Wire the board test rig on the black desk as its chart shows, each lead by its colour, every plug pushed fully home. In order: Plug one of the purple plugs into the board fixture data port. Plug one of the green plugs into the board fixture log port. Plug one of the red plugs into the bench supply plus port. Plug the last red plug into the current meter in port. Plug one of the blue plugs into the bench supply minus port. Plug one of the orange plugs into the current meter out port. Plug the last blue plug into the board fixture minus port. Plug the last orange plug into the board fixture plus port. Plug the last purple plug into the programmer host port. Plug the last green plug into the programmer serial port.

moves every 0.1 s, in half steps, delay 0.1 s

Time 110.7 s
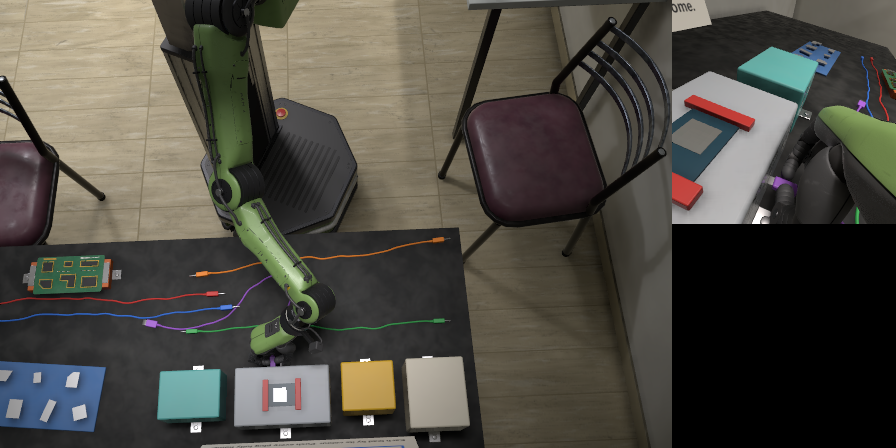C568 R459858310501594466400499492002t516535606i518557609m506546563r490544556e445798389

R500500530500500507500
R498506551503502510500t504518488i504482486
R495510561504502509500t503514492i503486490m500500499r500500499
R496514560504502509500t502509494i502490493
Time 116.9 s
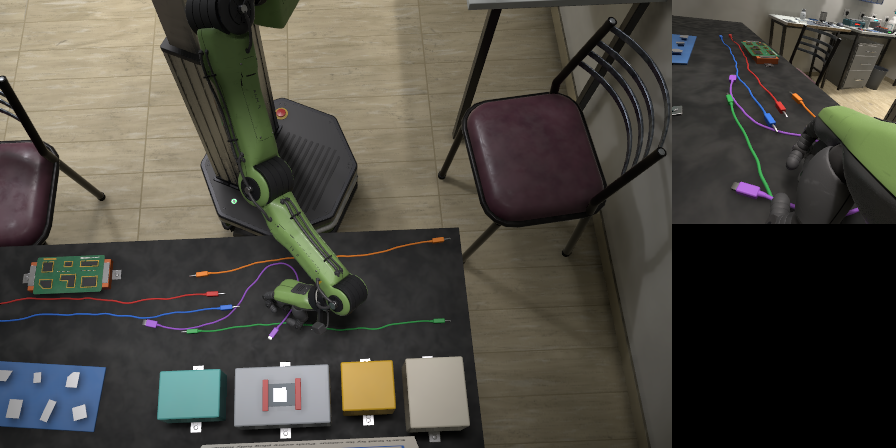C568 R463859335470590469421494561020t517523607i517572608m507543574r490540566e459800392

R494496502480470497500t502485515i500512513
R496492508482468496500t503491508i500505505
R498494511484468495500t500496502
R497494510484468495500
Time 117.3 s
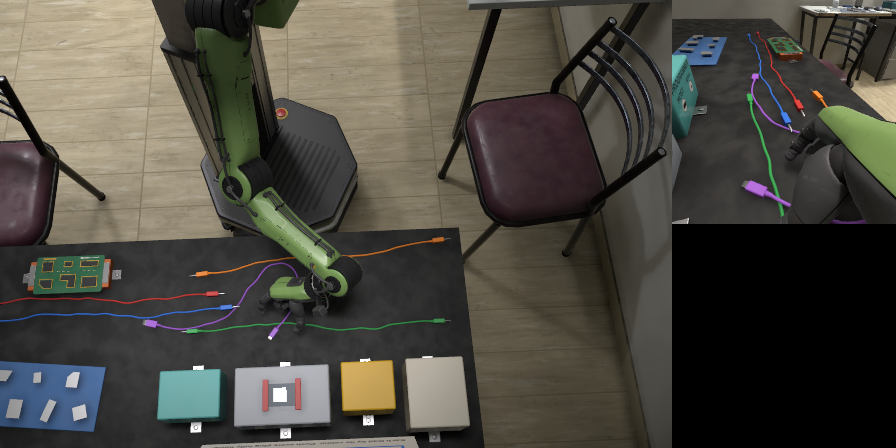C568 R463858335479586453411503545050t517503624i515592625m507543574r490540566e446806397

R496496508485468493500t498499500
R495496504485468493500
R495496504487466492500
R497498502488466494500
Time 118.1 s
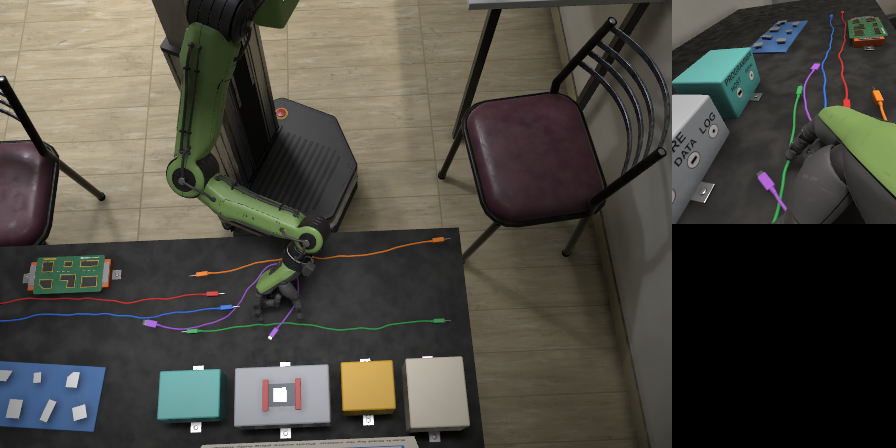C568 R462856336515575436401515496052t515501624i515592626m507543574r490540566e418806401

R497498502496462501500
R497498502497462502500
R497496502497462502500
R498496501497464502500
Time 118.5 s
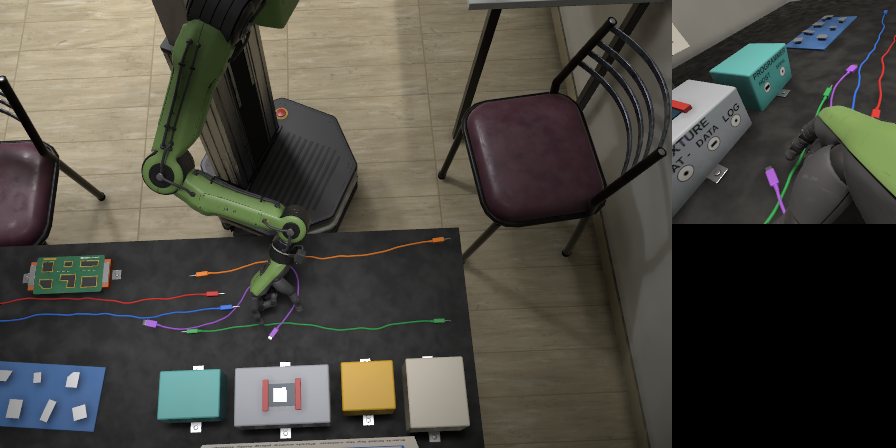C568 R462856337531573440406514469052t515501624i515592626m507543574r490540566e407800400

R498496501498464501500
R497498502498464501500
R495496504500470500500
R498496504500480500500
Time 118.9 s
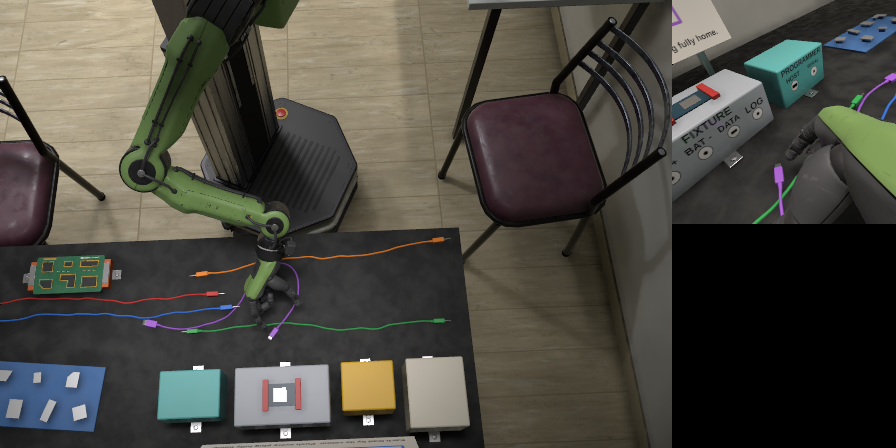C568 R462855337545573448417513445052t515501624i515592626m507543574r490540566e398789397

R500498503502490499500
hold
R500500500500500500500
hold
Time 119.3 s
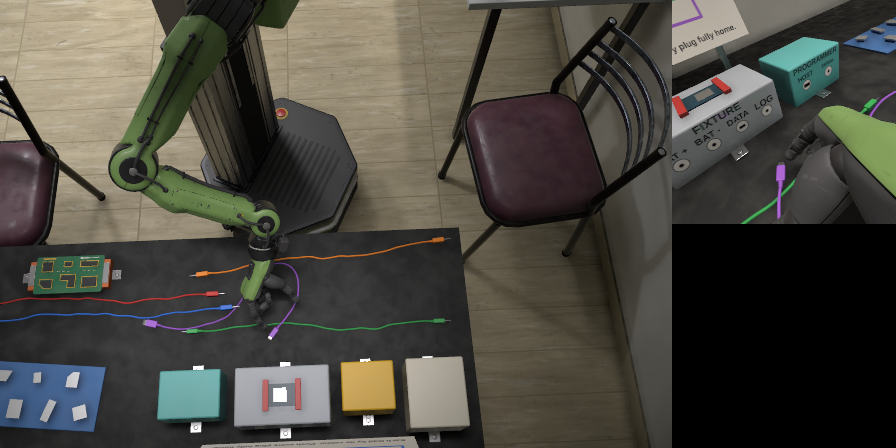C568 R462854338550573453423513438052t515501624i515592626m507543574r490540566e396783394

R501502502
R502508506503500498500
R504514512504498495500
R503520510505498494500
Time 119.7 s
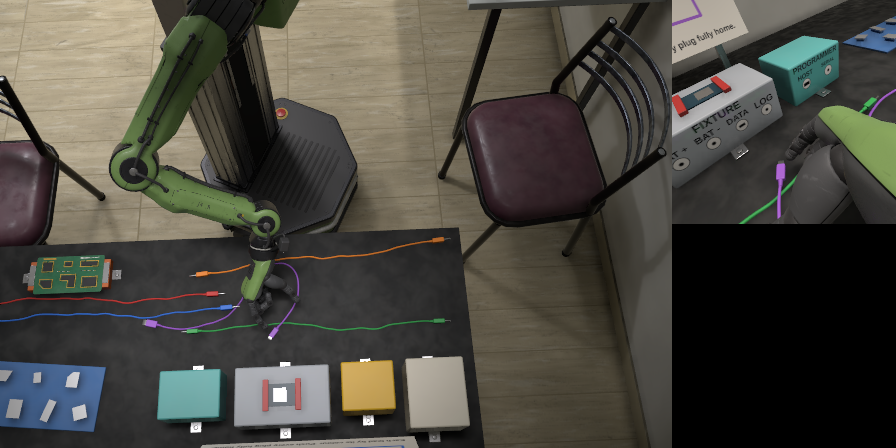C568 R462855338551573454423514438052t515501624i515592626m507543574r490540566e396784395

R502522506507498492500
R502520503504498492500
R503516500504498495500
R508510494502498496500
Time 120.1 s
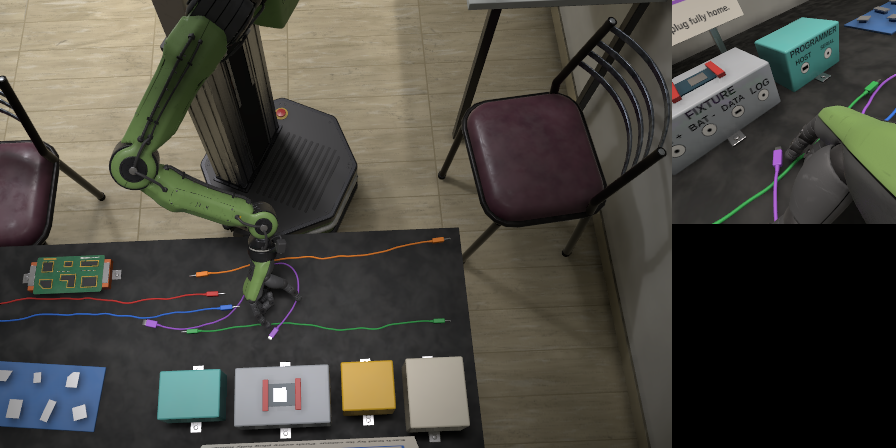C568 R463859340555572457425520437052t515501624i515592626m507543574r490540566e395786397

R516504488500496497500
R522500486499498498500
R524500485
R524500485499502498500
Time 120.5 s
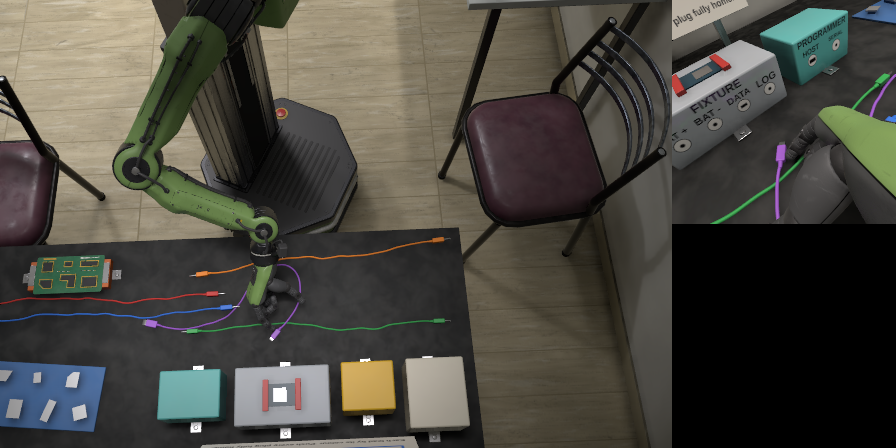C568 R466860338557571458426522436052t515501624i515592626m507543574r490540566e397789398

R519498486
R509486489497502500500
R499472491494500499500
R493470488493500500500
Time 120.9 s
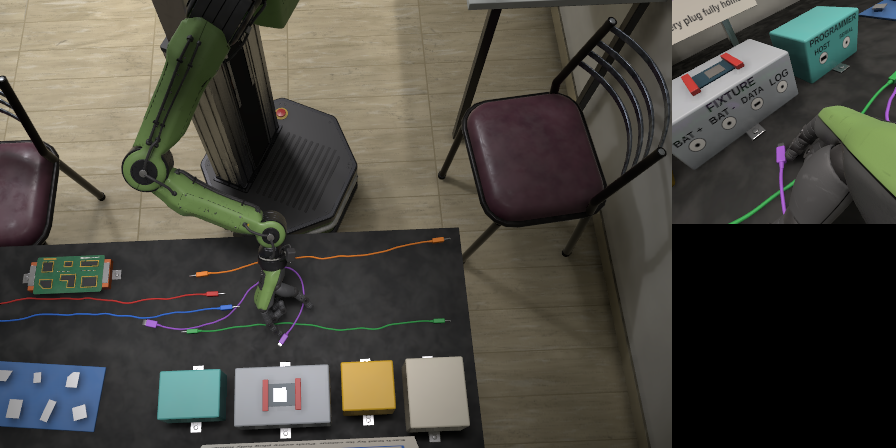C568 R470859335557570457426522437052t515501624i515592626m507543574r490540566e400792398

R494478482494500499500
R497490485
hold
hold
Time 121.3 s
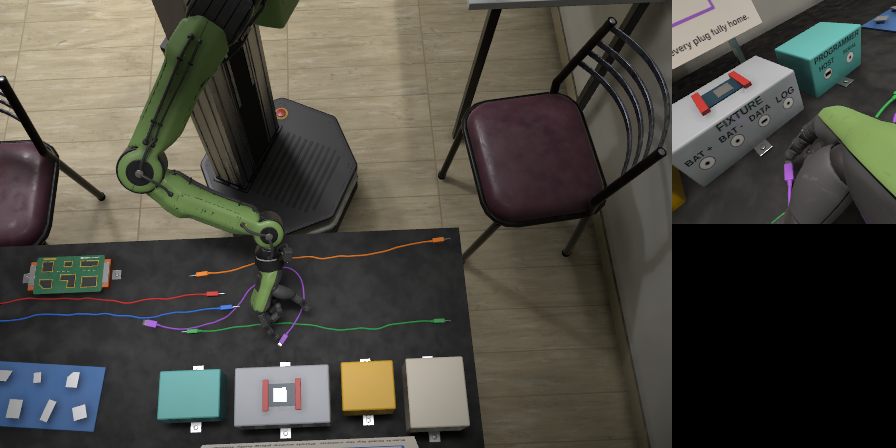C568 R469855332557568454426520436052t515501624i515592626m507543574r490540566e399787395

R500498500
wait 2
R499498496498510501500t500504498i500494494
R497496490498522501500t500509492i500489486
R496498488498530501500t501513483i501488483
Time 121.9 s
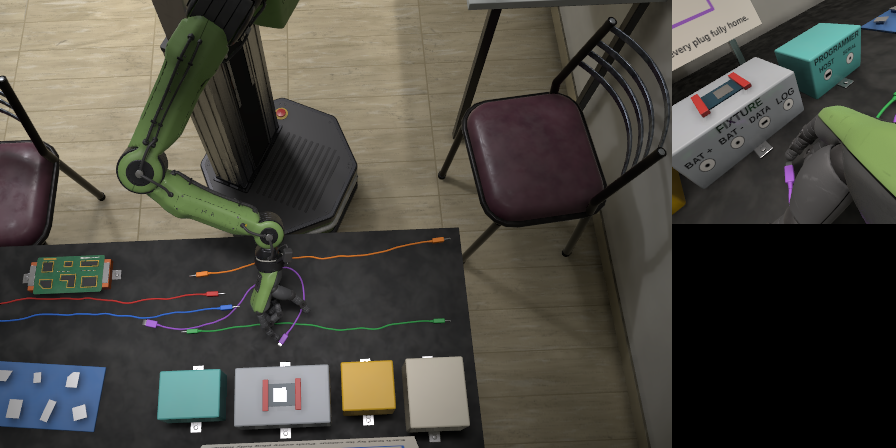C568 R468855331556568453424519437049t515502624i515589624m507543574r490540566e400788395

R498498487501536502500t501510485i502490489
R497498490503538500500t501510490i502490495
R499498491503540500500t500510497i501490499
R497498492504540499500t500506499i500495500
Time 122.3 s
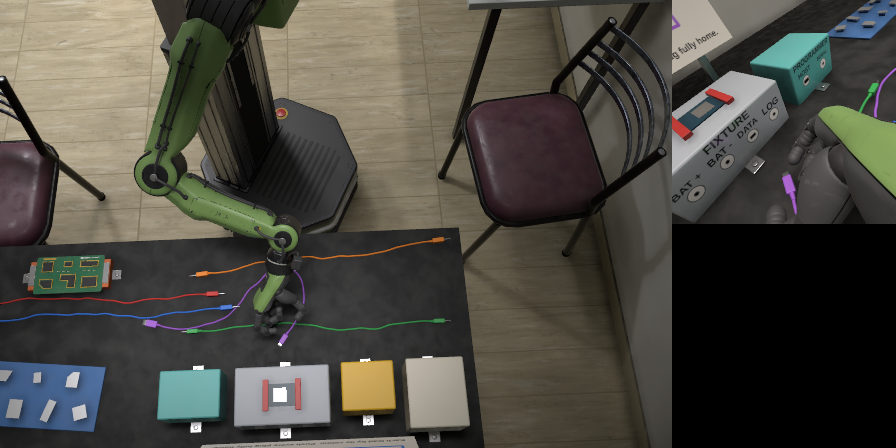C568 R467854328543568441411519458026t517517607i517574608m507543574r490540566e407797398

R500500493506538501500t500507499i500496500
R500500493506538501500t500501499i501496498r500500499
R498500494508538501500t500497500i500498500r500499500
R499502496508538501500t501501500
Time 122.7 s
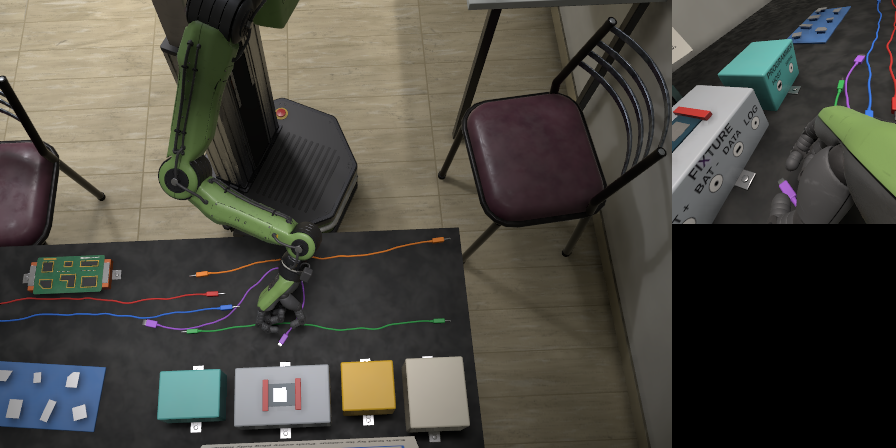C568 R466855326525571434403520485014t517526606i517566607m507543574r490540566e418804399

R499504496511536502500t500503499i500497499r501500500
R499504496514536505500t501511497i502490496m500500497r500501498
R500504497516536505500t500501500i500499500m500500501r500501500
R500504497519534506500t500499501i499504502r500500501
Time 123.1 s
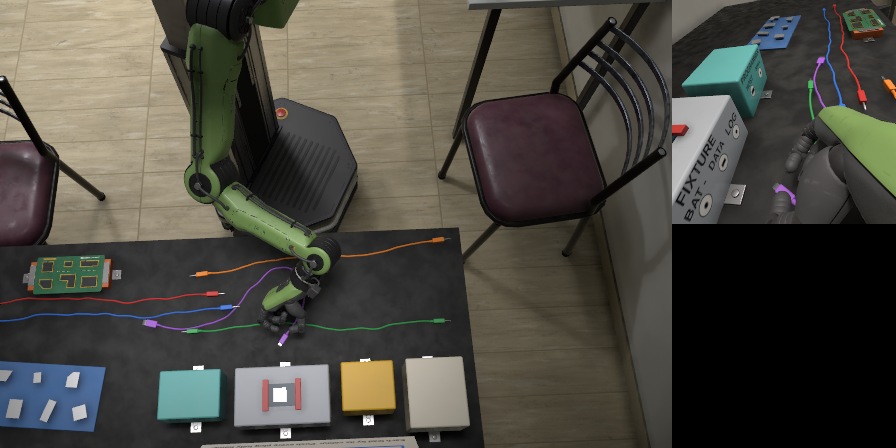C568 R466856326506576436402518512009t517529605i518562606m507543573r490540565e431806397

R502506499521530505500
R500506497524528505500t500499501
R500508497525526504500i500501500
R500510497527522503500
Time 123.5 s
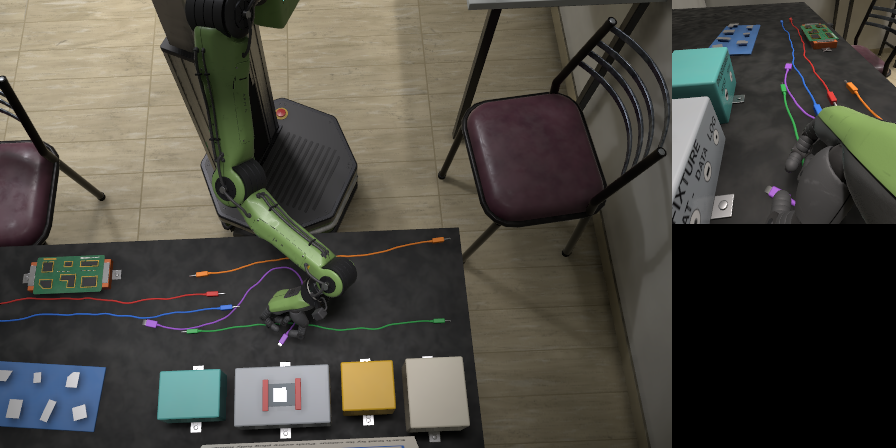C568 R465857325489585448407510536012t517528606i517566608m507543575r490540566e447804394

R500512497526518498500
R499518498519512496500
R500526500511506495500
R500530503504502495500
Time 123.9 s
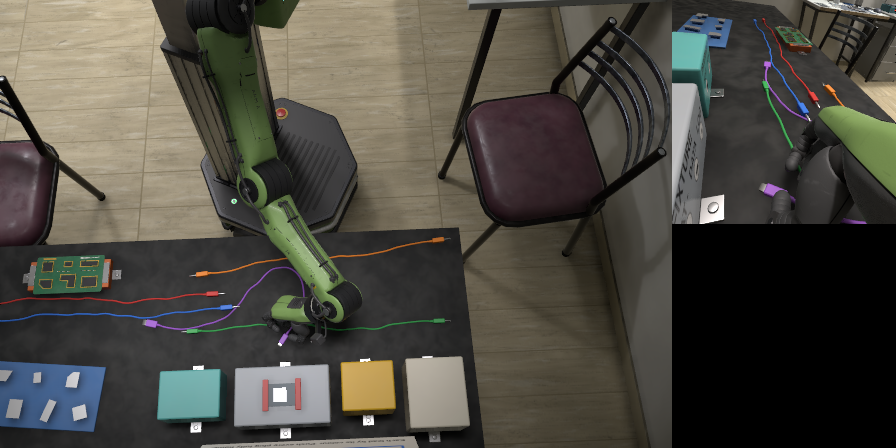C568 R465861325484593466413503550012t517528606i517566608m507543575r490540566e460796390

R501528502501500494500
R500522500
R500514500
R500508500499500498500
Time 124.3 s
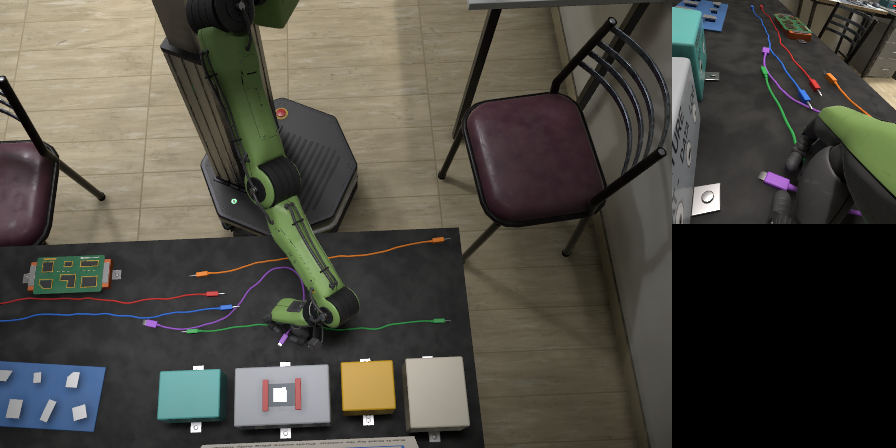C568 R465866326487594468414505550012t517528606i517566608m507543575r490540566e464794389

hold
hold
Rt500504500i500497501
R500504500t500505500i500496501
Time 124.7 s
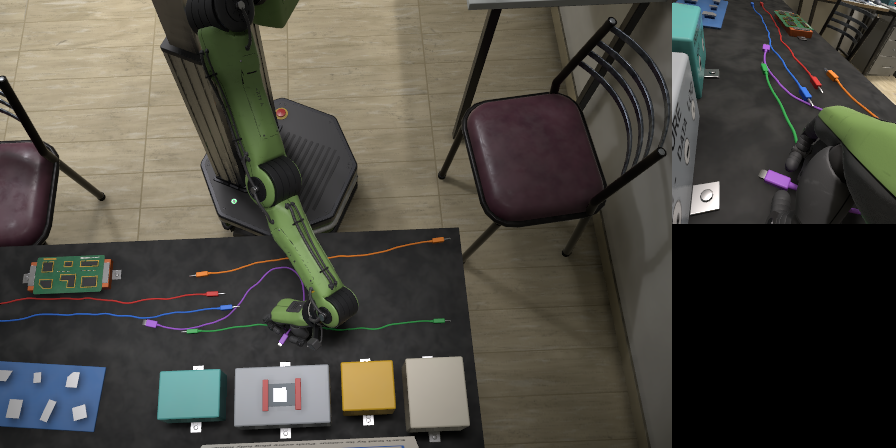C568 R465867326487594468414506550012t517528606i518566607m507543575r490540566e464794389

R500506500i500496501
Ri500495501
R502508499t500501500i500496501
Rt500501500i500496501
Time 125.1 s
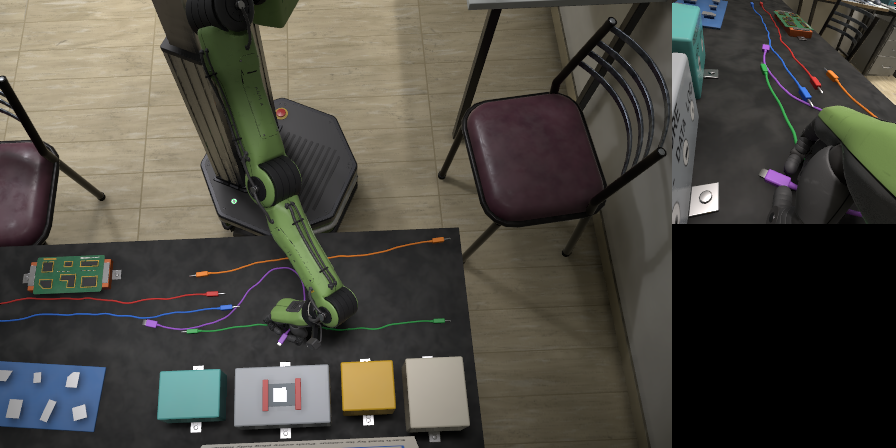C568 R465867326487594468414506550005t517533607i518562607m507543575r490540566e464794389

Rt500502500i500496501
Rt500503500i500496501
Rt501503498i501498499m500500499r500500499
R503504498t502510494i502491495m500500497r500500497
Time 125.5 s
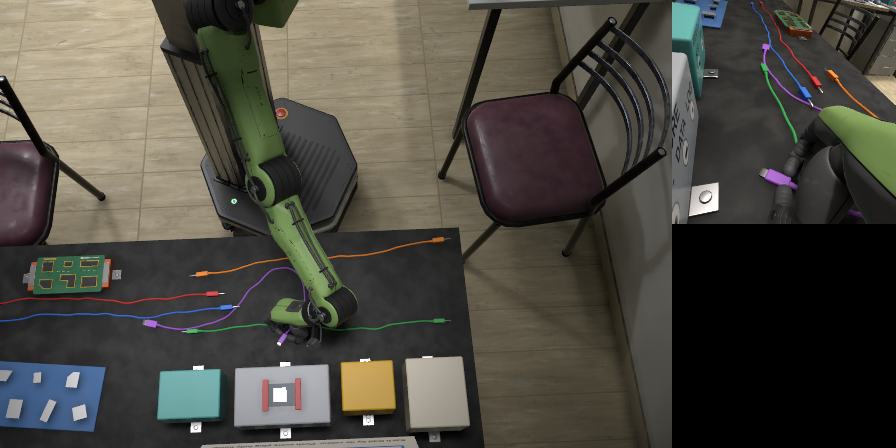C568 R465867326487594468414506550002t517534607i518558608m507543575r490540566e464794389

R502492496500498503500t502517489i503485490
R498474494499496506500t502518489i503483489m500500497r500500497
R491460491499492508500t502517490i503483490m500500497r500500497
R488456494499484508500t501513494i502487493m500500497
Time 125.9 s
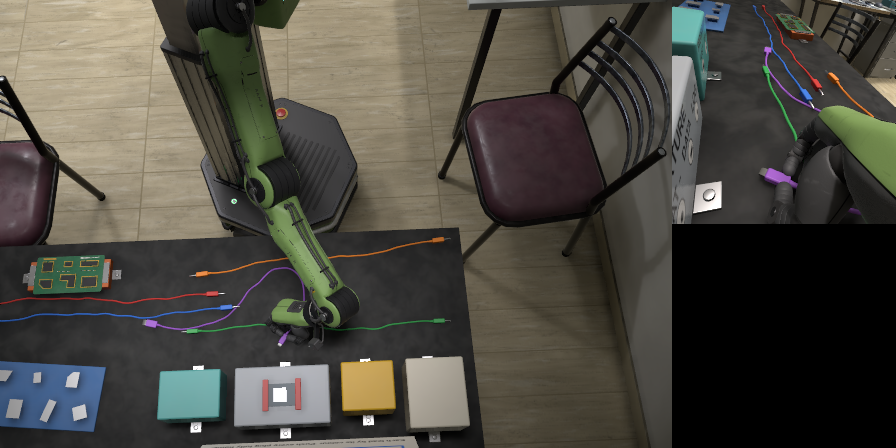C568 R465865325486593467413504549000t518535606i519558607m507543571r490540563e462795389

R483462497500476510500t500508496i501491495m500500497r500500497
R481468501500470510500t500509495i502490495m500500497
R483478507500468510500t501511494i503488493m500500497r500501497
R485484511501466509500i502489494m500500497r500501497
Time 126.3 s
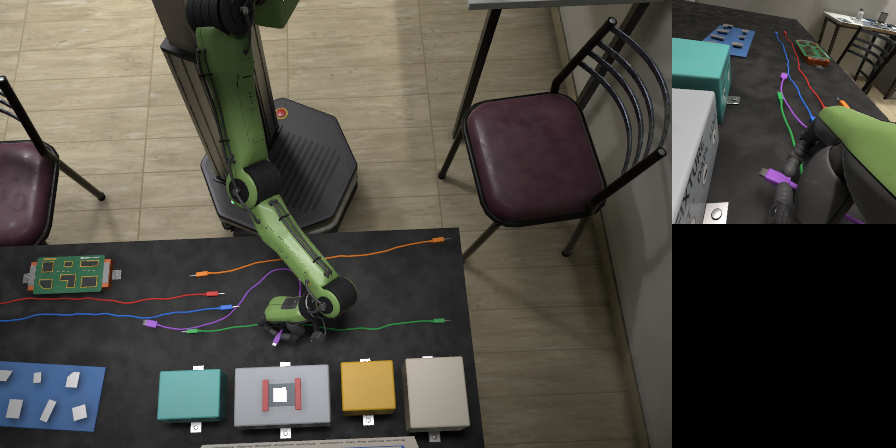C568 R462857324485592465406499535000t518535606i518558608m507543567r490540559e452800391

R488490511504466509500t500508496i500491495m500500497
R490494510506466508500t501510495i499490494m500501498r499501498
R492500503508466507500t501508496i502491495m500501498
R494506495506468505500m500501499r500502499
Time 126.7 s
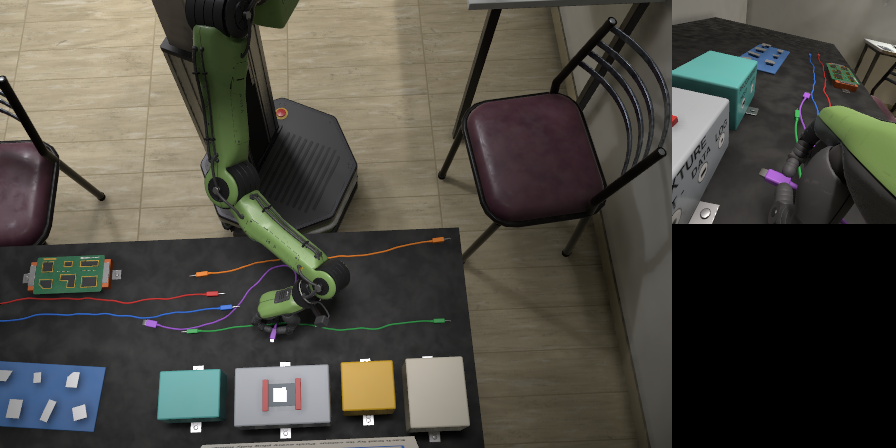C568 R460855326488592464401492511000t518535606i518557608m507544564r490542556e440803393

R495510484507478502500r500501500
R497512480504488499500
R500508483
hold
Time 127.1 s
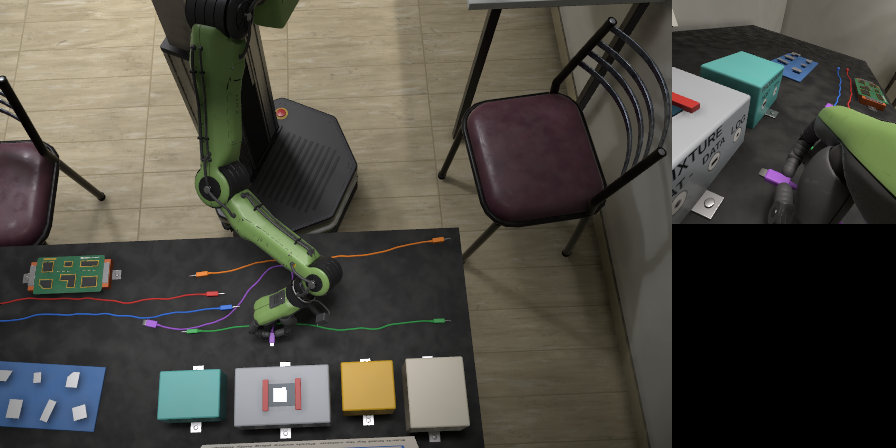C568 R459856324492594466401490494001t518535606i519557608m507545563r490543556e437803393

hold
hold
hold
R502508489498498497500
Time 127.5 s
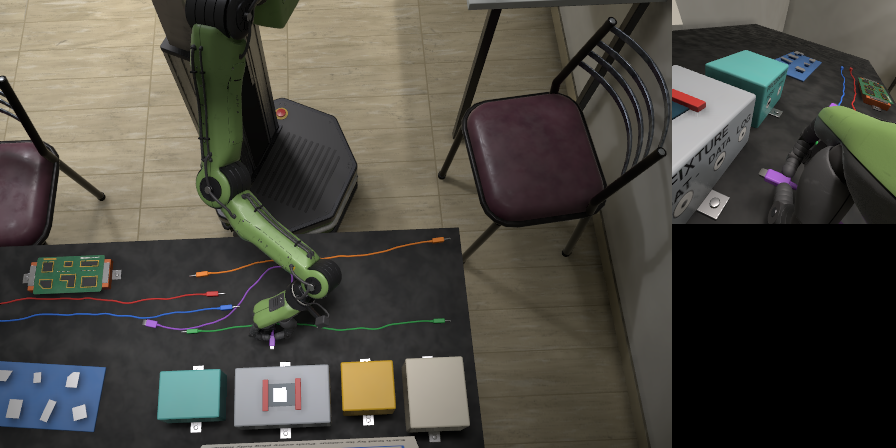C568 R459857323493594466401490493001t518535606i519557608m507545563r490543556e437803393

R502516476497496492500
R502512466497498492500
R502504462500498493500t501509496i502490494
R501500464t501508496i502491494
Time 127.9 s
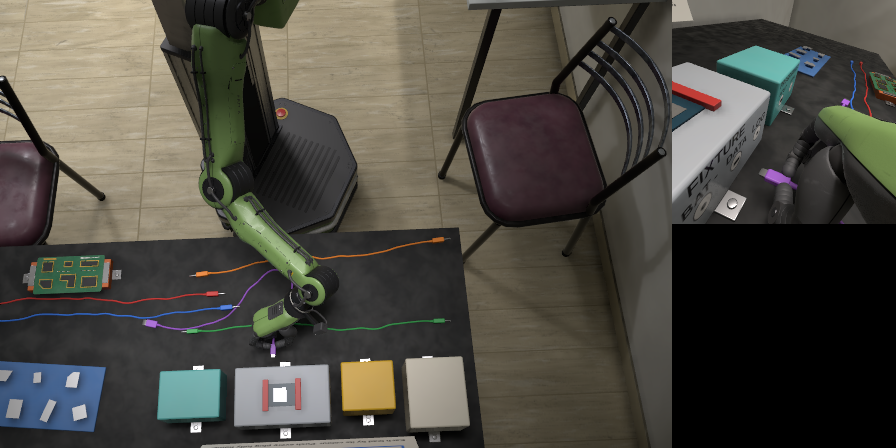C568 R459859318497593465401494492001t518535606i519557608m507545563r490543556e439802393

R501500474499498496500
R501498487
R501498494
hold
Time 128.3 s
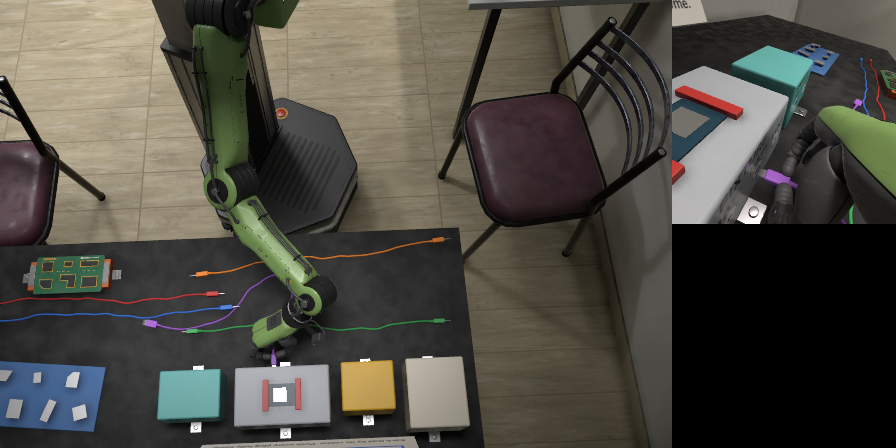C568 R460859313500594465400497491001t518535606i520557607m507545563r490543556e442800391

hold
R498500501
R497500500
R497500500
hold
